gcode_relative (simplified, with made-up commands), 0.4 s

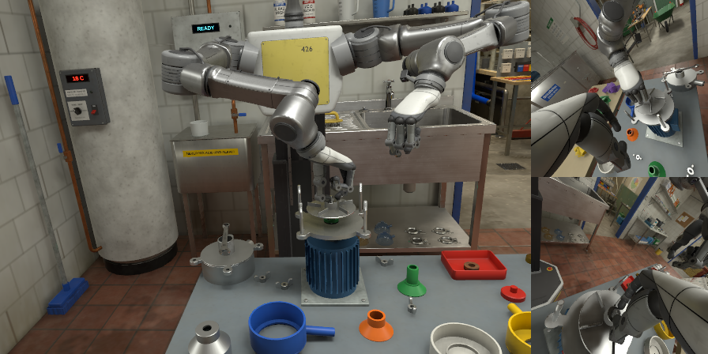R 598 89 242, 1 -2 -100, -48 87 -2, 2, tips 18 38 122, 18 67 124, 7 47 75, -11 43 67. L 574 250 340, -1 0 -100, -71 71 0, 9, tips 17 -33 122, 18 -69 124, 7 -47 80, -11 -43 72. Base. Camera 1456 41 602, -94 -12 -32, -10 99 -7

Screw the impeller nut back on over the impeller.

T1 G91 G1 X1.1 Y-0.9 Z0.5 A0.0 B-0.2 C-29.6 S0.0
T1 M100 (middle) 0.1 0.1 -4.7
T1 M100 (ring) 0.0 1.2 -3.7
T2 G91 G1 X-0.4 Y0.2 Z0.1 A0.0 B0.0 C0.0 S8.9
M100 (base) 0.0 -0.1 0.0
